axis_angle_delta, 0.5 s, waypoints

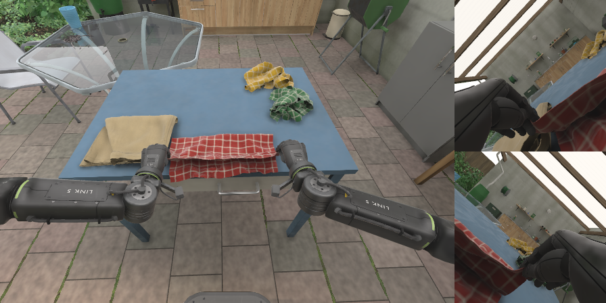R 524 -163 872, 64 7 -77, 76 8 64, 0, tips 12 41 104, 19 44 106, 3 42 107, -11 39 102, -23 40 92. L 511 184 870, 64 2 -76, -76 -3 -65, 0, tips 10 -58 96, 17 -36 103, 4 -30 100, -11 -38 102, -23 -40 92. Base. Head 0 50. Camera 130 0 1344, 64 0 -77, 0 -100 0

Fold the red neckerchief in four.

right position: 0.2 0.8 -2.2; rotation: 0.00 0.74 -0.67 0.8; thumb: 0.8 4.0 -2.8; index: -0.4 -2.7 -1.5; middle: 0.3 -1.5 -0.9; ring: 0.0 0.0 0.0; little: 0.0 0.0 0.0
left position: -0.5 0.0 -1.1; rotation: 0.00 -1.00 0.01 0.4; gripper: 0.0; thumb: 0.8 -1.9 -1.5; index: -0.2 1.8 -1.1; middle: 0.1 0.3 -0.2; ring: 0.0 0.0 0.0; little: 0.0 0.0 0.0
base: 0.0 0.0 0.0
head: 0.0 -0.1
